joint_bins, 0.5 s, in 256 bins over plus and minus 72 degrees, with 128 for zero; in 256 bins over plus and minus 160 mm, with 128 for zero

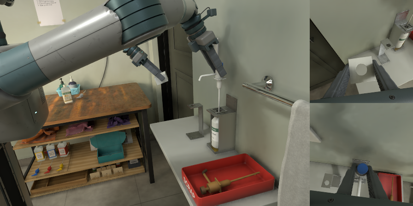R joints 110 21 -99 81 -97 76 -119, 793 -88 330, 50 0 -87, 1 -100 1, 29. L joints 99 55 -91 128 -120 70 -116, 644 211 271, 66 -18 -73, -26 -97 0, 57. Torso joints 688. Base. Camera 391 -815 522, 18 92 -34, 97 -23 -9

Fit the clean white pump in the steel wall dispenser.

118 129 123 134 116 120 138 1 128 128 128 128 128 128 128 94 128 128 128 128
